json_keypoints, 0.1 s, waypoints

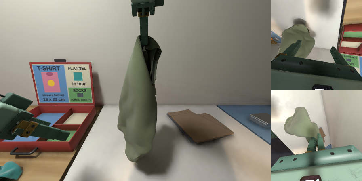R 552 -26 510, 46 -9 -88, 88 -7 47, 6. L 411 221 290, 45 -38 -81, 46 87 -15, 100. Base. Head 0 24. Camera 222 0 488, 91 0 -41, 0 -100 0
{"right": {"points": [496.1, -15.4, 615.7, 540.0, -25.0, 503.7, 563.2, -26.9, 516.0]}, "left": {"points": [357.2, 266.9, 386.9, 438.6, 273.7, 280.3, 382.7, 168.8, 298.9]}, "base": [0.0, 0.0, 0.000], "head": [0.000, 0.422]}

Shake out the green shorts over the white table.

{"right": {"points": [498.7, -19.3, 620.2, 537.0, -23.2, 505.7, 560.8, -29.0, 517.1]}, "left": {"points": [354.1, 266.9, 385.3, 441.9, 265.7, 284.4, 381.4, 165.5, 302.4]}, "base": [0.3, 0.5, -0.001], "head": [-0.001, 0.428]}
